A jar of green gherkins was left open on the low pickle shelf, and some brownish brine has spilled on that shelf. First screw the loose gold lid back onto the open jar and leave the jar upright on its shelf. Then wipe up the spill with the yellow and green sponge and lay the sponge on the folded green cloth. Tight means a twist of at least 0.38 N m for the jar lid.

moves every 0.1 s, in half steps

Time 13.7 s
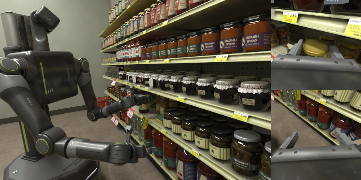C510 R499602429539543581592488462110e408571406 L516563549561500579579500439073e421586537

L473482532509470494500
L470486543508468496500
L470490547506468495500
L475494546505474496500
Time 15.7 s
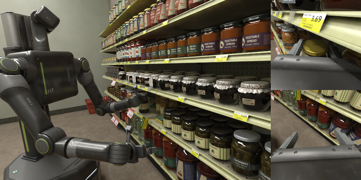C510 R499602429539543581592488462110e408571406 L511564571532499595595500468073e431582552

L498504499484500506500
L497504498491500503500
L498502496
L498502496
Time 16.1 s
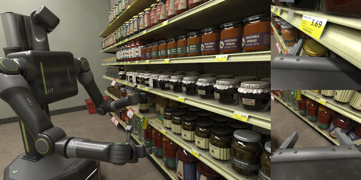C510 R499602429539543581592488462110e408571406 L511564571532506595595500468073e432581553

hold
hold
L497506498497502501500
L498512499497508501500
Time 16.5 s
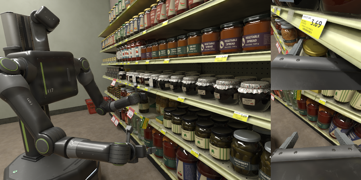C510 R499602429539543581592488462110e408571406 L511564570533506594594500467073e432581553

L498518499499516502500
L498522499499522502500
L498526499496528502500
L498528499495534504500
